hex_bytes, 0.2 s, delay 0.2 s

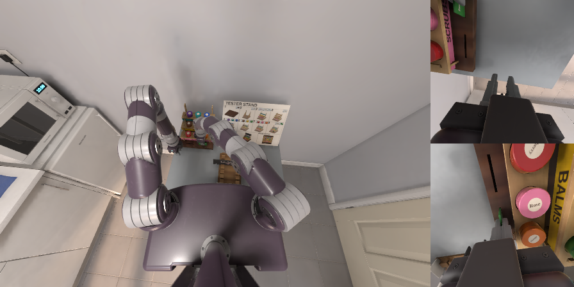R -87 868 504, 0 100 1, 10 -1 99, 3. L -235 818 410, 1 100 0, -10 0 -100, 22. Base. Head 0 60. Camera 925, 0 87 50, 100 0 0

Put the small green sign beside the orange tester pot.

7FC7FF80D800800800FEC800800800800800800C33800800800800800
